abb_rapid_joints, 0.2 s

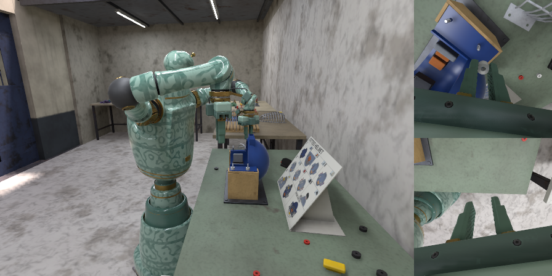R joints 136 62 -111 100 -114 124 -37, 456 -360 1131, 0 0 -100, 50 -87 0, 27. L joints 120 47 -113 118 127 -92 49, 432 204 992, 0 0 -100, 71 70 0, 16. Torso joints 307. Base. Camera 689 -1061 1327, -36 90 -26, 93 37 -2
T_ROB_R: MoveAbsJ [136.3,62.3,-111.3,100.4,-114.2,123.5,-36.6], vmax, fine, tool0;
T_ROB_R: g_MoveTo 26.8;
T_ROB_L: MoveAbsJ [119.5,46.9,-113.1,117.6,126.8,-92.0,48.7], vmax, fine, tool0;
T_ROB_L: g_MoveTo 16.4;
Set_torso [307.1];
Set_base [0.0,0.0,0.0];

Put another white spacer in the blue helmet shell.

T_ROB_R: MoveAbsJ [136.3,62.3,-111.3,100.5,-114.2,123.5,-36.5], vmax, fine, tool0;
T_ROB_L: MoveAbsJ [116.7,47.6,-114.0,120.5,122.1,-89.4,50.4], vmax, fine, tool0;
T_ROB_L: g_MoveTo 0.0;
Set_base [0.0,-0.1,0.0];
